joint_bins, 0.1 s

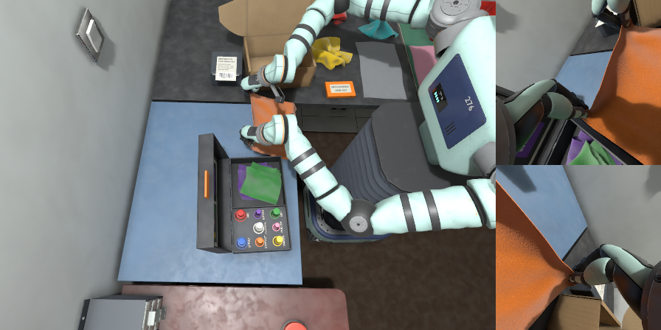R joints 68 51 -73 94 62 -92 91, 574 -233 87, -2 -33 -95, 100 -5 0, 0, tips 13 36 105, 18 42 106, 4 38 105. L joints 60 16 -46 77 54 -82 56, 574 -28 88, 0 0 -100, -90 43 0, 0, tips 12 -35 106, 19 -42 106, 6 -40 105. Torso joints 265. Base. Camera 601 379 870, -2 -39 -92, -100 1 2

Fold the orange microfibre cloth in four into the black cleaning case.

128 128 128 128 128 128 128 0 128 128 128 128 128 128 128 128 128 128 128 128 128 128 128 128 0 128 128 128 128 128 128 128 128 128 128 128 128 128
